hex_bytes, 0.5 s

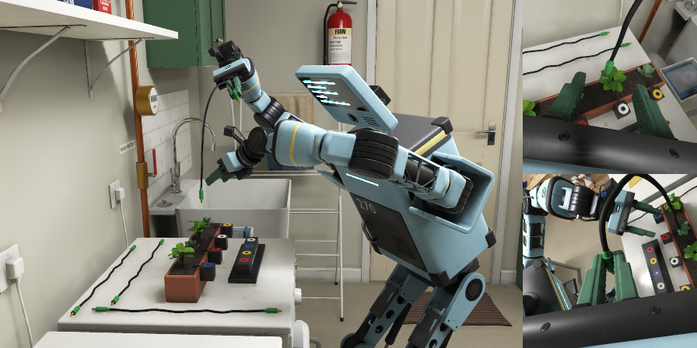R -82 81 1526, 15 59 -79, -92 38 11, 11. L -132 314 1359, -67 58 47, 61 5 79, 55. Base. Camera 1447, 0 22 98, 100 2 0

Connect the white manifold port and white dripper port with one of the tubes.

800800800800800800FFF79E7FD90280E7F38147EF800800800
